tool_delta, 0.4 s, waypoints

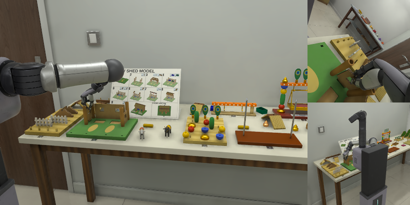R -352 425 1221, -4 100 1, -99 -4 14, 1, tips 13 31 105, 20 45 106, 5 45 106, -8 35 51. Base. Camera 1296, -1 32 95, 100 3 0

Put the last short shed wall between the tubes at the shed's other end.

R501499507500497505499t501507498i499497499m500496498r500500500
